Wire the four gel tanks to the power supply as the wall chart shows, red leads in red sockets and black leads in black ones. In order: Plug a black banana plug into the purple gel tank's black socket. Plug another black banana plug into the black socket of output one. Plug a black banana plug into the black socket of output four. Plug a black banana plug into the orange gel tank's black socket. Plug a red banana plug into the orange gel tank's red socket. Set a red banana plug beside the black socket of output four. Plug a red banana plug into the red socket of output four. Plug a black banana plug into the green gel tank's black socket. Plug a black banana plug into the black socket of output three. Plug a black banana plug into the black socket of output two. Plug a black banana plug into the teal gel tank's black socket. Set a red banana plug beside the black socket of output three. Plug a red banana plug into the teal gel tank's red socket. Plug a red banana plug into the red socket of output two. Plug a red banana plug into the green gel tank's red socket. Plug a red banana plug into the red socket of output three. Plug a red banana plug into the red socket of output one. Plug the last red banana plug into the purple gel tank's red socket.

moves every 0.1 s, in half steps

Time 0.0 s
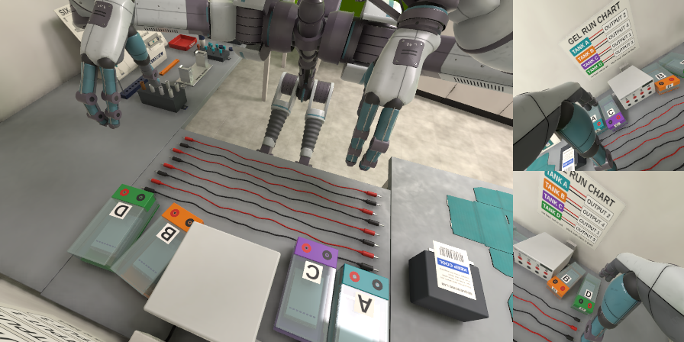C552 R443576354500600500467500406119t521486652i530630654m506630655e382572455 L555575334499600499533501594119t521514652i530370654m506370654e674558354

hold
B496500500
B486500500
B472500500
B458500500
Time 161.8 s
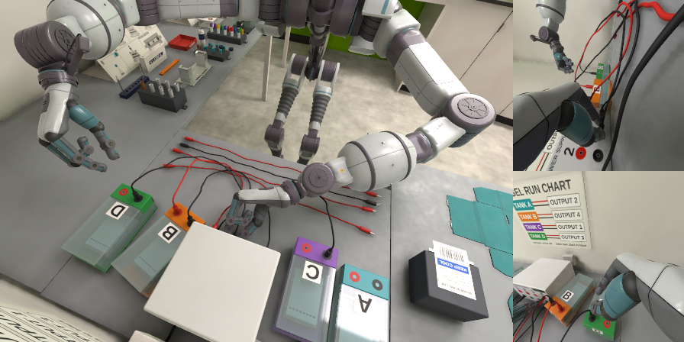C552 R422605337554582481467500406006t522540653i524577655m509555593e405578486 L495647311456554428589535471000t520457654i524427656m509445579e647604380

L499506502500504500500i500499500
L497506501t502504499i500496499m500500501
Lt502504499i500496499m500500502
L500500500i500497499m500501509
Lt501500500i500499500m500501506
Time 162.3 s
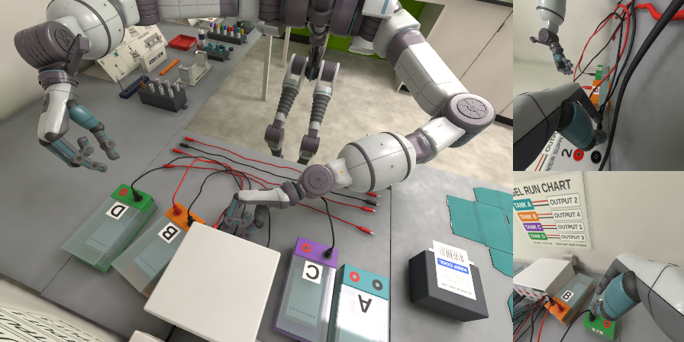C552 R422605337554582481467500406006t522540653i524577655m509555593e405578486 L495648312455554429589535470006t521461653i524423655m509445582e646604380

Lt500499500i500501500m500503506
Lm500502505
Lt500497500i500502500m499499507
Lt500495500i500504500
Li500504500
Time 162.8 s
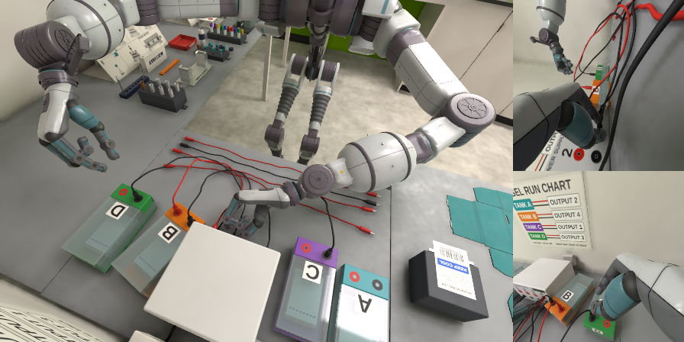C552 R422605337554582481467500406006t522540653i524577655m509555593e405578486 L495648312455554429589535470001t522458653i524426655m508446593e647604380

Lt499501500i500504500
Lt500494498i501506498m500500499
Lt502479492i504520492m501500496
Lt504465485i506531485
Lt505462483i507534483m500500496
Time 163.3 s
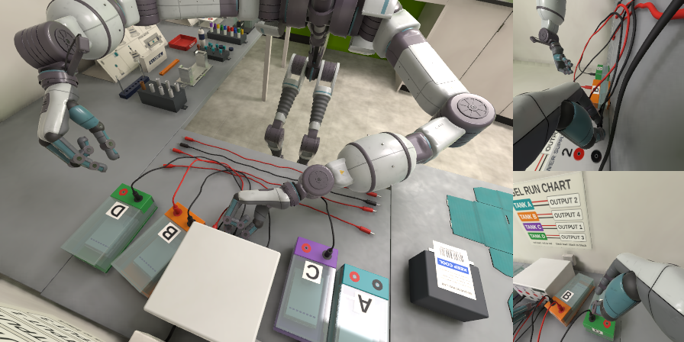C552 R422605337554582481467500406006t522540653i524577655m509555593e405578486 L495648312455554429589535470000t521455652i525429654m509445589e647604380

L500500500m500500496
L499500497m500500496
L496500494m500500496
L495500487m500500496
L495498482
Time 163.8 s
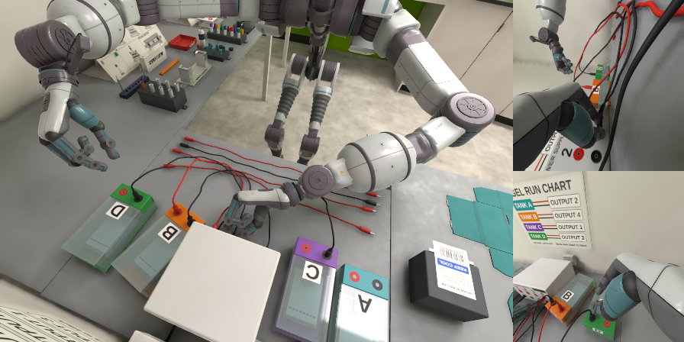C552 R422605338554582481467500406006t522540653i524577655m509555593e405578486 L495648311455554429589535470000t522455652i524429654m509445583e646603380

L493500477t505464484m500500496
L491500472
L490500469
L490502473m500499498
hold
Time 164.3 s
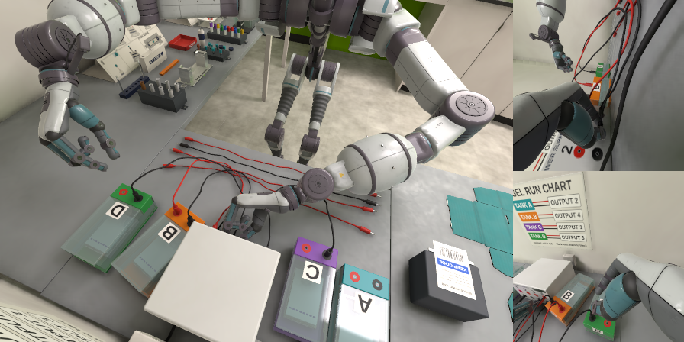C552 R422605338554582481467500406006t522540653i524577655m509555593e405578486 L494648309454554429589535469000t523456653i524430654m509444579e644602379

L495502482
hold
hold
L497502492t501481493i503518493
L500502500t499500500i500501500
L500504504t500501500i500499500
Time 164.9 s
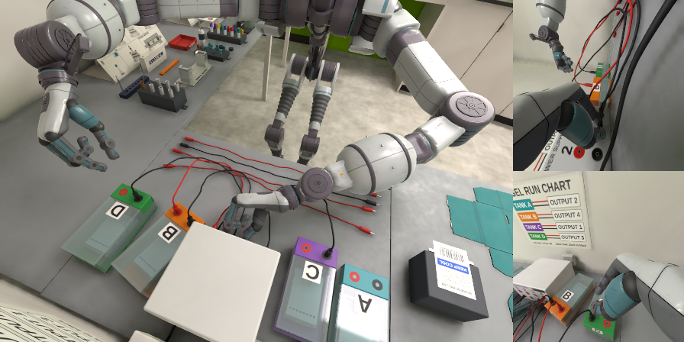C552 R421605337554582481467500406006t522540653i524577655m509555593e405578486 L494648309455554429589535470001t522457653i524428654m509444579e644602379

L501502507
L504498511t501500500
R501500503 L507492514t501500500i500500499
R506504516 L511482518t501501499i500499499
R513508530 L518472524
